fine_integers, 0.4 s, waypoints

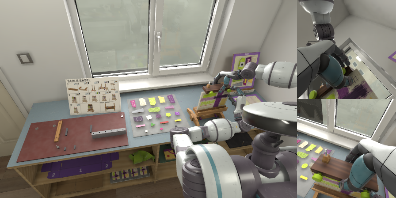R 796 -192 323, -5 34 -94, 99 14 0, 54, tips 20 15 153, 29 88 155, 6 89 154. L 745 -285 304, 98 16 -8, -11 16 -98, 38, tips 21 -29 153, 34 -85 154, 9 -91 155. Base. Camera -179 419 1112, 74 -8 -67, -9 -100 2
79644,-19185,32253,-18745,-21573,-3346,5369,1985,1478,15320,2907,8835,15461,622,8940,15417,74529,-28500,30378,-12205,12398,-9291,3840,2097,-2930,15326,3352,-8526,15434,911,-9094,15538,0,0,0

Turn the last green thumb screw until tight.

79685,-19180,32235,-18781,-21522,-3298,3872,2408,4901,14714,2917,6738,14957,673,7685,15027,74176,-25051,32127,-12204,12481,-9272,3631,2106,-2910,15327,3352,-8626,15434,891,-8649,15448,1,13,2
